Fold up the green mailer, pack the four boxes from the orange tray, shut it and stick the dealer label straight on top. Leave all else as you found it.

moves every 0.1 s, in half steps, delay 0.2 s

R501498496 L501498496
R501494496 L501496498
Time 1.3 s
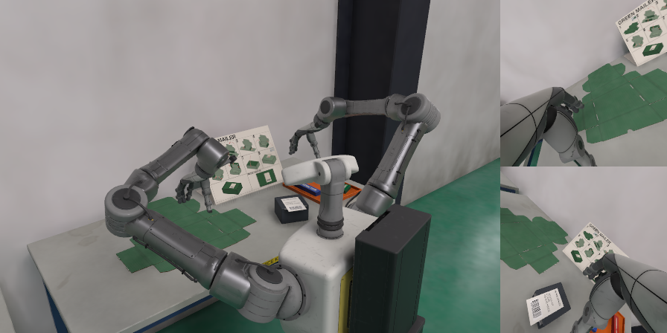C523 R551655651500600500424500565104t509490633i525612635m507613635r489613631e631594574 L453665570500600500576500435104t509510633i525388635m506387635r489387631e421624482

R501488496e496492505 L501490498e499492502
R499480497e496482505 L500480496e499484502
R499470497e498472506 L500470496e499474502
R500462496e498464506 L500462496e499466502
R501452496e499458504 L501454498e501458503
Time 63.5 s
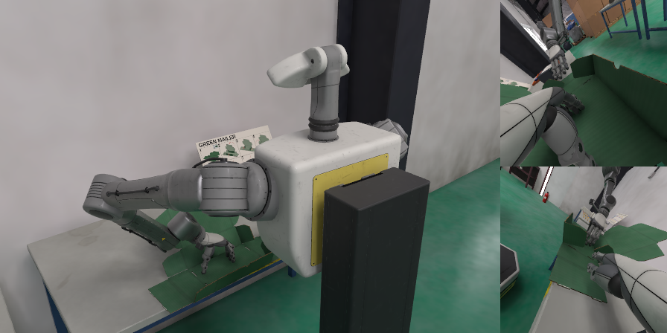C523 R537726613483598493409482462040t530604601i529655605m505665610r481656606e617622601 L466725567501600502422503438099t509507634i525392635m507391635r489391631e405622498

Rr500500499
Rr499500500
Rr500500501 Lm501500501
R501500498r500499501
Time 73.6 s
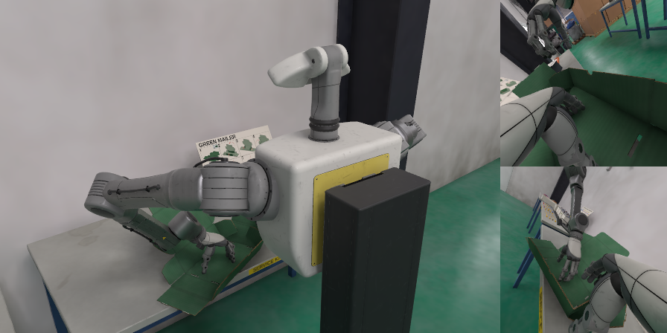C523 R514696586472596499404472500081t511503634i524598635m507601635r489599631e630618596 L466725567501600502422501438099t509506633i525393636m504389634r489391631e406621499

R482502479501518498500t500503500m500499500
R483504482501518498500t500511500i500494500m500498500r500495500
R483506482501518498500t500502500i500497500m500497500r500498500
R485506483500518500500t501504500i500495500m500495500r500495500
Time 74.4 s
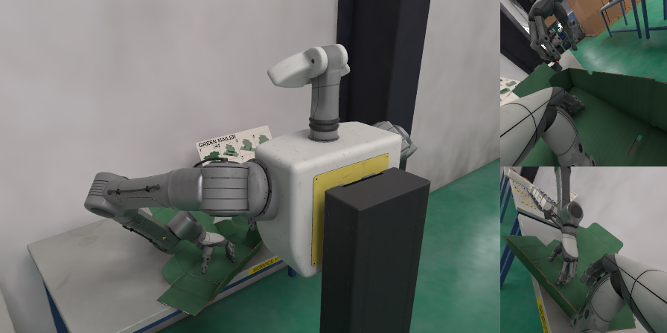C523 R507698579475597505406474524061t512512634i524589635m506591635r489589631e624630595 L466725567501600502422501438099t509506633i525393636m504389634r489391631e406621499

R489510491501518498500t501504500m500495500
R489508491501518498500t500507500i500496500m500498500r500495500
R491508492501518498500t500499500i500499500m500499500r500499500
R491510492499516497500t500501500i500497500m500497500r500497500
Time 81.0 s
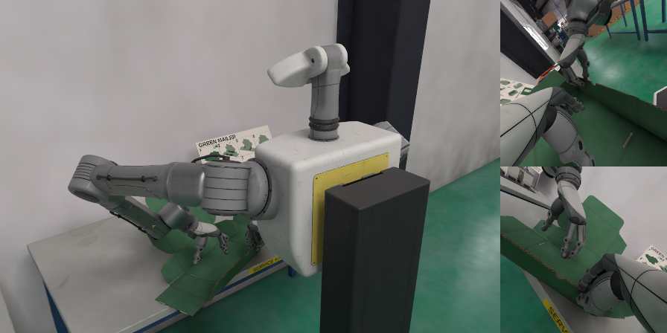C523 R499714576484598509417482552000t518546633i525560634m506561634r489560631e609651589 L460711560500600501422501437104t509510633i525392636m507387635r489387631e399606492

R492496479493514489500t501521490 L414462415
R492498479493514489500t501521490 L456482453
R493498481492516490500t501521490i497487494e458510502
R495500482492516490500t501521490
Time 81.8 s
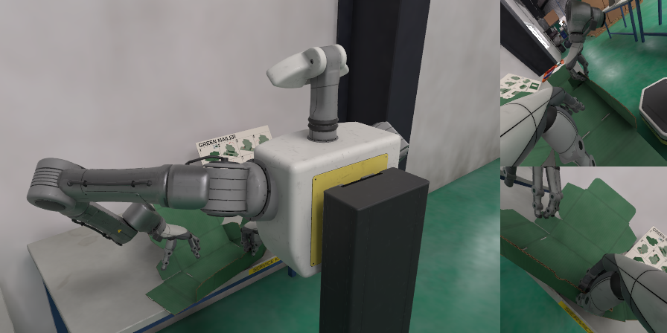C523 R496714568499600500428499570000t518546633i524560634m506561634r489561631e595657588 L439701541500600500423500436104t509510633i525393636m507387635r489387631e390597466

R501500472499516497500t501522490
R502500485498508499500t501522490
Rt501522490
Rt501522490 L503498499
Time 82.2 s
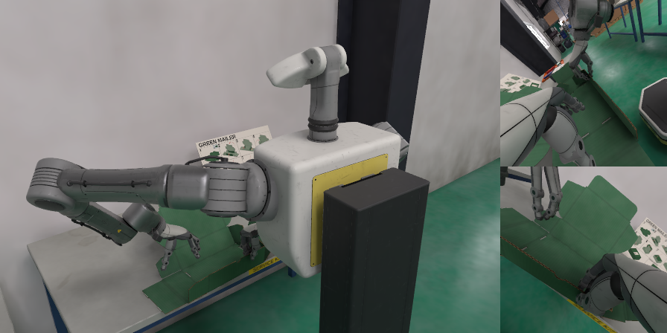C523 R496714562501600499438502578000t518546633i525559634m506561634r489561631e590663584 L439701540500600500423500436104t509510633i525393636m507387635r489387631e390597466

Rt501522490
Rt501522490
Rt501522490
R504498500t500522490 L503498499
Rt500522490
Rt500522490 L504498500
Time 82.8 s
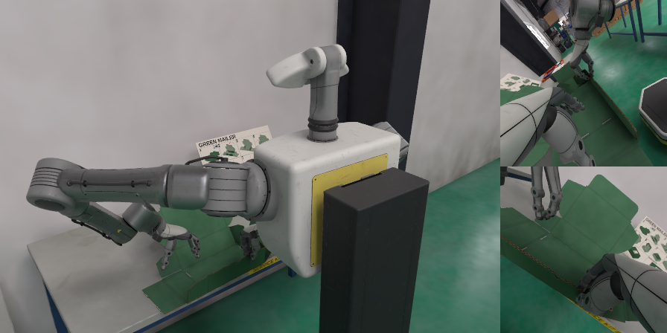C523 R496714561501600498438502579000t518546633i525559634m506561634r489561631e590663583 L439701541500600500423500436104t509510633i525393636m507387635r489387631e390597466

Rt500521490
Rt500521490
Rt500521490
R506500494505500503500t500522490
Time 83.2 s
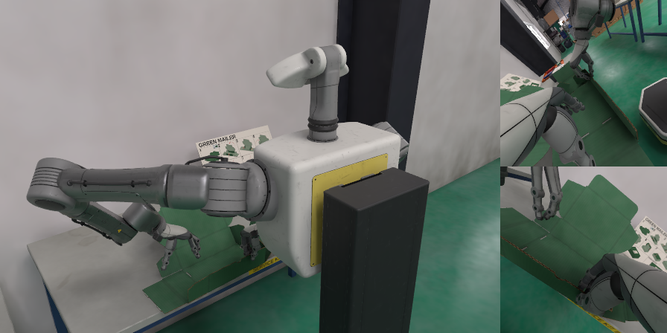C523 R496714561501600498438502579000t518546633i525559634m506561634r489561631e591663583 L440701541500600500423500436104t509510633i525393636m507387635r489387631e390597467

R510500488508500505500t500521490
R513502482509500508500t500521490m500494497
R515502484509500508500t500521490e511508490
R514502485511500509500t500521490e510506492
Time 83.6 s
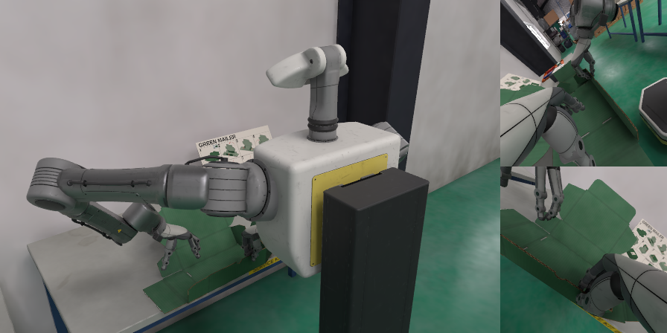C523 R497714560499600502438497578000t518546633i525560635m506561634r489560631e591664582 L440701541500600500423500436104t509510633i525393636m507387635r489387631e390597467

R513500487512502508500t500521490r500497499
R513502487510502506500t500521490
R512502484509500508500t500516493i498490496m500496498r500498499
Rt500505498i499496498m500499499r500499500
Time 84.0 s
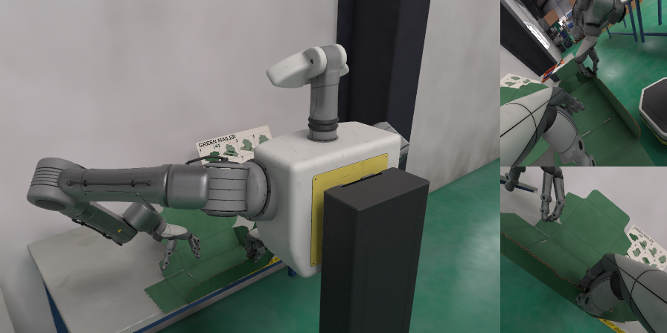C523 R499714558493599510439488578000t518546633i525560635m506560634r489560631e593666580 L440701541500600500423500436104t509510633i525393636m507387635r489387631e390597467

R505500496t500499500i500501500m500501500r500501500
hold
Ri500501500m500501500r500502500
Rt500499500i500501500m500501500
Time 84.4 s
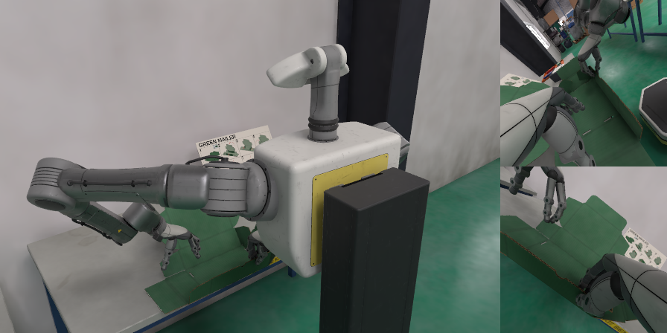C523 R500714556490599513439483578001t518544633i525561635m506561634r489561631e595668578 L440701541500600500423500436104t509510633i525393636m507387635r489387631e390597467

Rt500497500i500503500m500503500r500504500
Rt498490500i500508500m500507500r500507500
Rt498487501i500509501m500509501r500509500
Rr500507500
hold
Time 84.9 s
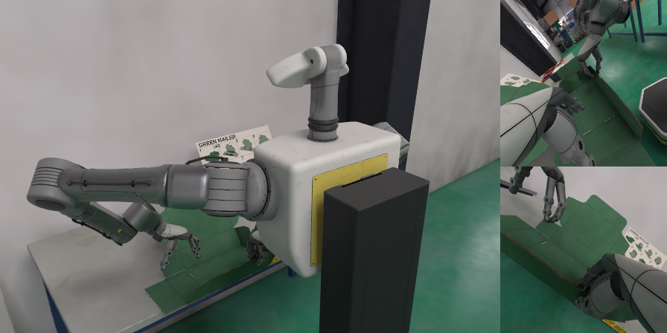C523 R500714556490599513439484578012t517538633i525567635m506566634r489566631e595668578 L440701541500600500423500436104t509510633i525393636m507387635r489387631e390597467

Ri500501500
Rr500501500
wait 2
R503470499t500498500i500502500m500502500r500502500 L479506484499496502500
R503444499e489486514 L455514469498494503500
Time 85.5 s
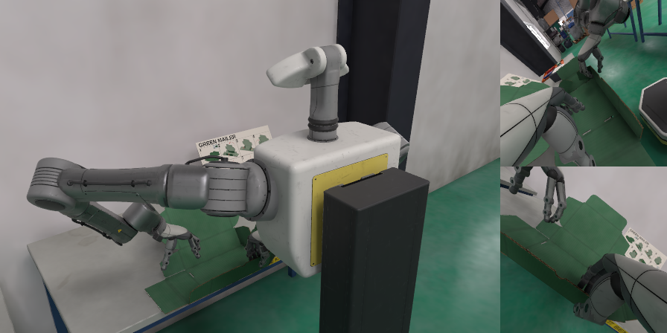C523 R500714556490599513439484578025t515530634i525572636m506571635r489572631e595668578 L440701541500600500423500436104t509510633i525393636m507387635r489387631e390597467

R501438498500498500500t499494500i500505500m500505500r500505500e487482520 L443520459497494505500
R499452497501492498500t500498500i500502500m500502500r500502500 L443520459495494504500
R494466501499474494500t499496500i500504500m500504500r500504500 L442522461494494506500
R490474505497458493500t500499500i500501500m500502500r500501500 L444520462494494506500
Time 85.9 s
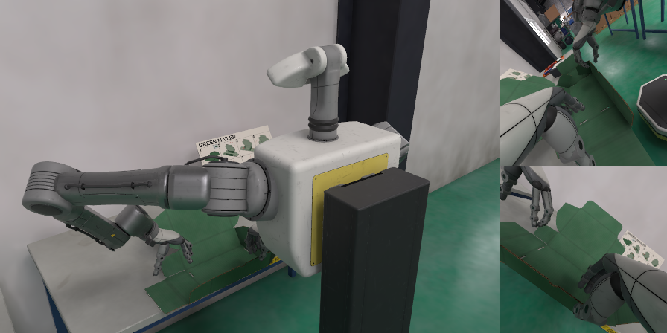C523 R500706556489599513439484577030t515528634i525574636m506574635r489575631e594666581 L432704536498600498425498434104t509510633i525393636m507387635r489387631e390598461

R480480509495448492500t499495500i500505500m500505500r500505500e505424560 L445520463496494507500
R471484508495446490500t500498500i500501500m500501500r500501500e494416562 L445520463497494505500
R463486510495446490500t499496500i500504500m500504500r500504500e484414559 L445522460495494504500
R460486510494446491500t500499500i500501500m500501500r500501500e481416552 L442522461494494506500
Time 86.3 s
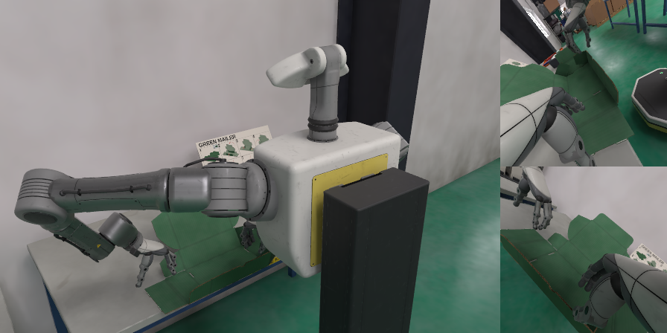C523 R498700557491599509421488560037t514524634i525577636m506578635r489578631e594656589 L420708528495600495428493431104t509510633i525393636m507387635r489387631e389599454

R461488513494446491500t499495500i500505500m500505500r500505500e476414549 L442520461496494507500
R463492517494446491500t500499500i500501500m500501500r500501500e472412544 L450518463496494507500
R468494520494446494500t499496500i500504500m500504500r500504500e471410538 L469510478
R473498523493446496500t500499500i500501500m500501500r500501500e470412533 L489502491
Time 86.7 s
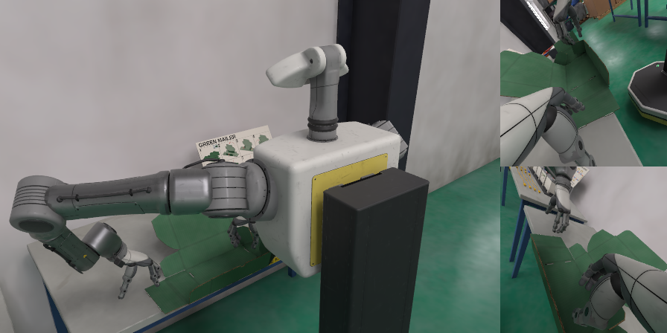C523 R490698559497600504404496526044t514521634i525581636m506581635r489582631e589639600 L408713520492599491432488428104t509510633i525393636m507387635r489387631e389600447

R476508530497446498500t499495500i500504500m500504500r500504500e467418526
R478516535497444501500t500499500i500501500m500501500r500501500
R481526538497444501500t499496500i500504500m500504500r500504500
R484532537497446501500t500499500i500501500m500501500r500501500
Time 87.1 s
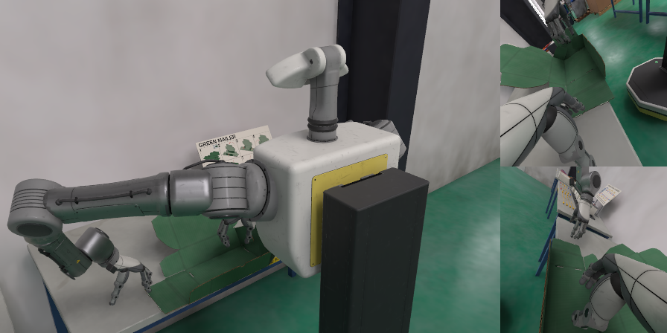C523 R484699563500600501401501488050t513518634i525584636m506584635r489585631e583622606 L403715517491599490433486427104t509510633i525393636m507387635r489387631e389601445

R488536530499446502500t499496500i500504500m500504500r500504500
R491538525499450502500t500499500i500501500m500501500r500501500
R495540518500466500500t499496500i500504500m500504500r500504500
R500544512502484501500t500499500i500501500m500501500r500501500
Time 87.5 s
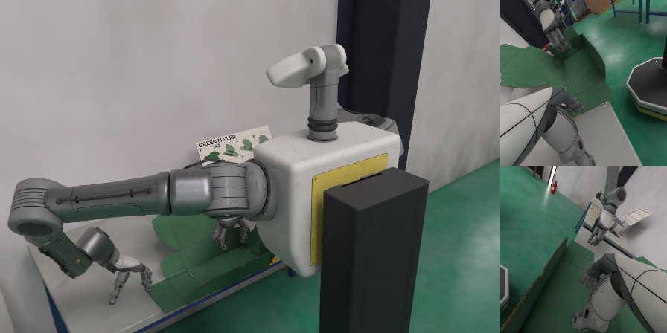C523 R480706569500600500413500450056t513515634i525587636m506587635r489588631e568604608 L403715517490599490433486427104t509510633i525393636m507387635r489387631e389600445

R506554502500494500500t499496500i500504500m500504500r500504500
R507556500t499493500i500507500m500506500r500507500
R503538499t498490500i500510500m500510500r500510500
Rt498489500i500511500m500511500r500511500
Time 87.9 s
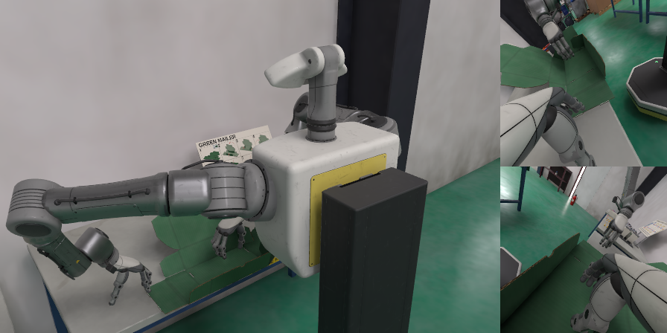C523 R479715572499600499423499437062t512512634i525590636m506590635r488591631e552598605 L403715517491599490433486427104t509510633i525393636m507387635r489387631e389600446

R502500497t498489500i500511500m500511500r500511500
Rt499491500i500509500m500509500r500509500
Li500495498
Lt501490503i501487496m500496500
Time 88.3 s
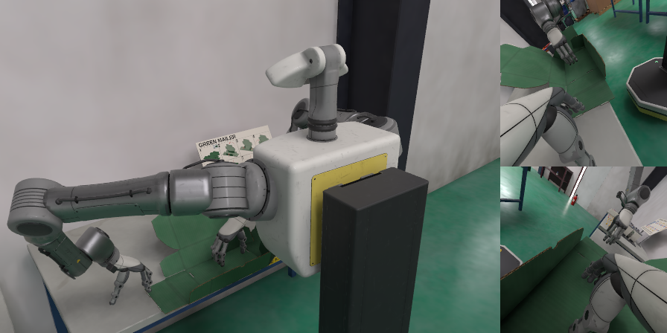C523 R479720572500600499423499437088t510499634i525603636m506603635r488604631e551602604 L403715517491599490433486427104t509510633i525393636m507387635r489387631e389600445

Lt508451504i502476489m499486498r499491498
Lt515415491i503462477m499468492r497482493
Lt519402469i503464474m498460483r494468483
Lt514431467i503472476m499468482r494467478
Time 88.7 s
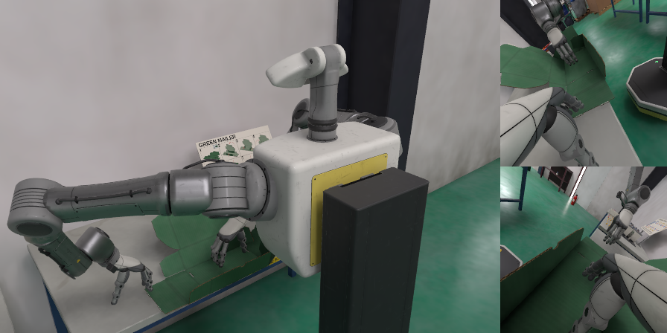C523 R479720572500600499423499437099t509494634i525609636m506608635r488609631e551602604 L403715517490599490433486427099t510498636i525383633m507382635r489385631e389600445

Li502487487r495477483
Li501495494m500491491r498489490
Lt501495495i500497496m500494494r499496496
R503500499 L498500506t501495495
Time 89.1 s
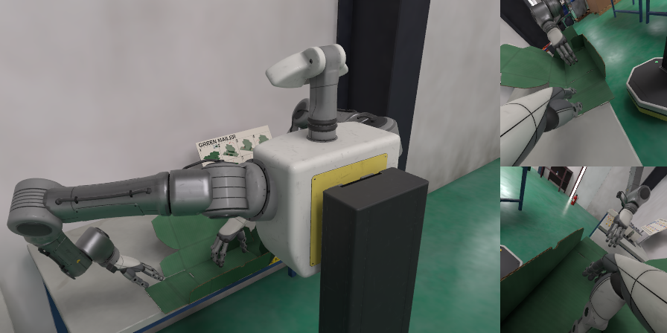C523 R479720572500600499423499437099t509494634i525609636m506608635r488609631e551602604 L403715517491599490433486427041t529402608i529348609m505341617r482348609e389600445

R504508498500502500500 L481508533500504500500i500496496m500497498
R507516497500504500500 L463516566500506500500
R507522500500504500500 L456520588501506498500i501497496
R507522500502504501500 L458520592501506498500i500498497
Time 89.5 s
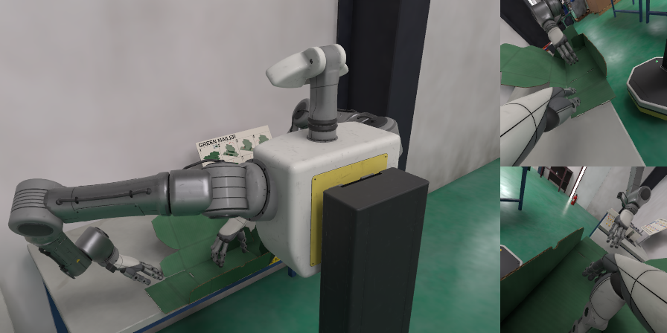C523 R479721572500600499422499437099t509494634i525609636m506608635r488609631e552603604 L402715519490599490432486428038t530396602i528348608m505335611r481344605e389602448

R506520499502504501500 L461522591503504499500i500499499
R508518495500504500500 L465520585506500499500
R507514497 L480512554i500501501
R507514497501502498500
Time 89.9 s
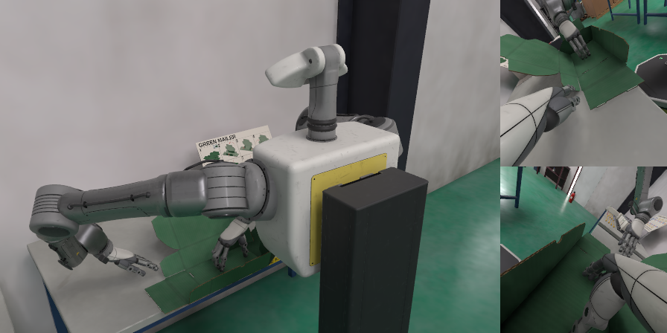C523 R480725572499600500420499439099t509494634i525609636m507608635r488609631e556610605 L392720538492599491429488431040t531395601i529344604m505334610r481344605e391612463

hold
Rm499501502 L503498499
Rt500501500
Rt500501499
